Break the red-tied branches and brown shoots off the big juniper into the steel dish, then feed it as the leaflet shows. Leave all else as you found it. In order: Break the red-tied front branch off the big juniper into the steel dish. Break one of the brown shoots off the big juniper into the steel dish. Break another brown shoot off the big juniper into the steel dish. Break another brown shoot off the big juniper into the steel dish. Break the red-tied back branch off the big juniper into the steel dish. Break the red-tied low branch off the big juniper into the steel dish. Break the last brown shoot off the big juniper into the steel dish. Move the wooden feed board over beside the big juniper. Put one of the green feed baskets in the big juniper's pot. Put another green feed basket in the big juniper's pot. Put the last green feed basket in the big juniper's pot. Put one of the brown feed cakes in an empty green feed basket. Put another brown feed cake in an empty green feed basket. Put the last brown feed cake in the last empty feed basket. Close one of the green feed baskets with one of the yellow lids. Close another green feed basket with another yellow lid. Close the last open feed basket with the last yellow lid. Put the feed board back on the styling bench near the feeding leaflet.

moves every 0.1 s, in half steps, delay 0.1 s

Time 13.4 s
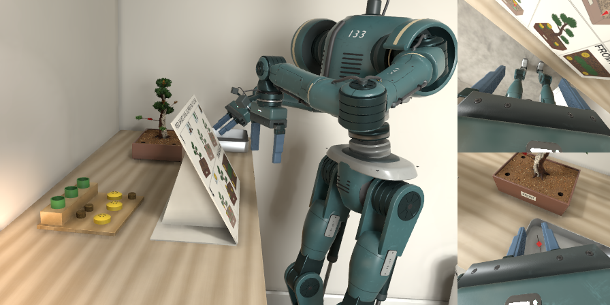C515 R493593669426562475449473582033e608562669 L527577527500600499460501592110e565532463

R453462449527494530500
R453462449527494530500
R453460449527494530500
R454460447527494530500
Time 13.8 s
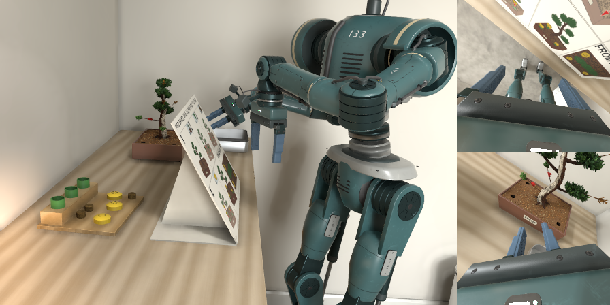C515 R484585658415548482455448572033e605568663 L527577527500600499460501592110e565532463

R454460447527494530500
R456460448525494529500
R456460448528494528500
R456460448528494528500
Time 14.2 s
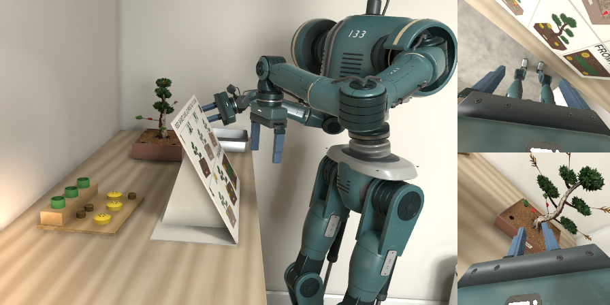C515 R474577647406532485466427559033e600575656 L527577527500600499460501592110e565532463

R455460446527492530500
R457462446527492530500e461524469
R457460446527494530500e459524469
R455464450524496527500e456520476
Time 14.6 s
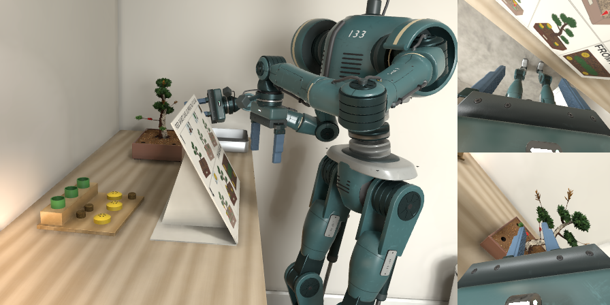C515 R466569635402514485481411541033e592581650 L527577527500600499460501592110e565532463

R456468454521494523500e452516485
R461478469513496516500e459512490
R469488481507498509500
R482496491
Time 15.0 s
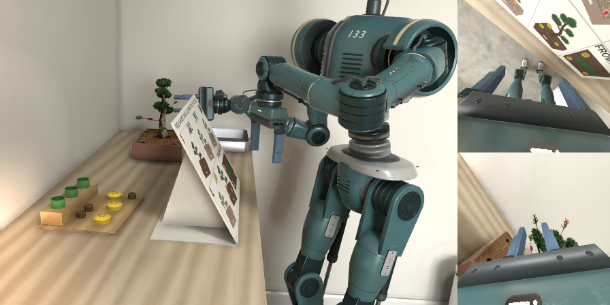C515 R457563627401501483494405529033e583585645 L527577527500600500460501592110e565532463

hold
hold
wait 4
R495498502
R487496501
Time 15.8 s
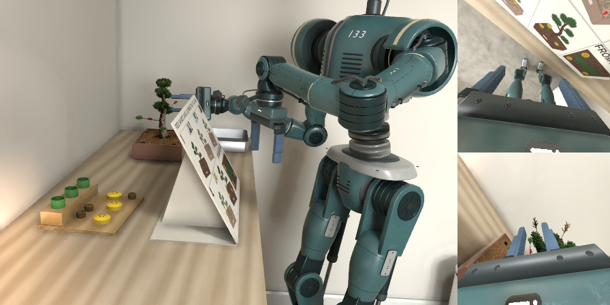C515 R456563626401500483495404529033e580585645 L527577527500600500460501592110e565532463

R475496499
R467496496
R463498496
R463500496
